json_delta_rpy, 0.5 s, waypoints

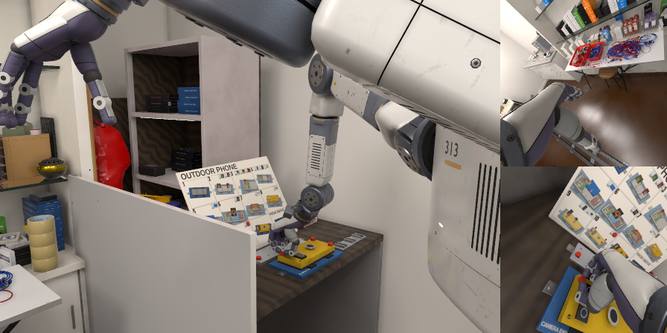R 277 -649 848, 0 0 -100, 72 -70 0, 3, tips 18 32 106, 18 58 107, 6 43 72, -10 40 64, -21 39 57. L 618 -92 1285, 0 0 -100, -100 0 0, 96, tips 15 12 123, 21 -106 124, 4 -106 125, -13 -107 122, -28 -104 102. Base. Camera 383 410 1311, -1 -98 -18, -100 1 -1

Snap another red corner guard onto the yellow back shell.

{"right": {"position": {"x": 0.8, "y": -0.4, "z": 4.5}, "grip": 0.00, "thumb": {"thumb_x": 0.2, "thumb_y": 7.6, "thumb_z": -2.6}, "index": {"index_x": 1.9, "index_y": -8.9, "index_z": -3.7}, "middle": {"middle_x": 0.0, "middle_y": 0.0, "middle_z": -5.6}, "ring": {"ring_x": 0.1, "ring_y": -0.1, "ring_z": -5.3}, "little": {"little_x": 0.4, "little_y": 0.2, "little_z": -3.7}}, "left": {"position": {"x": 0.2, "y": -0.3, "z": -0.2}}}
